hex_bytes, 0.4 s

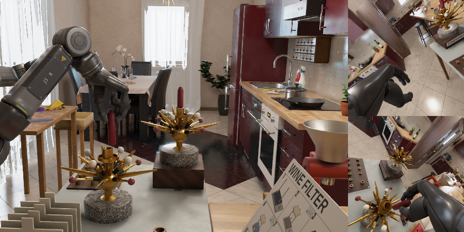R -162 201 938, 0 100 0, 81 0 59, 13, tips 15 31 124, 24 58 126, 6 60 125, -10 42 56, -22 42 51. L -330 209 1577, 8 100 0, -99 8 -9, 25, tips 15 -27 124, 23 -67 126, 6 -67 126, -10 -40 66, -21 -39 59. Base. Camera 1391, 0 20 98, 100 -2 0

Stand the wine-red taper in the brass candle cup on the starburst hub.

8F67E7854800800800FFF8008008008008008008008008008008008008008008007FB801801800800800BC0800800800800800800800800800800800800800800800800800800
